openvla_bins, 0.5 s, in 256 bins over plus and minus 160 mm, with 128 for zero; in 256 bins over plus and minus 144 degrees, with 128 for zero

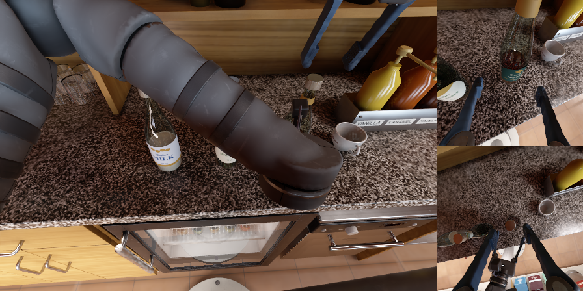R 197 -157 350, -3 40 92, 100 5 1, 62. L 165 29 480, 28 0 96, 91 31 -27, 124. Camera 474, 0 -66 -76

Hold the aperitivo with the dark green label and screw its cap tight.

126 137 154 117 129 127 127 148 103 167 128 128 128 172
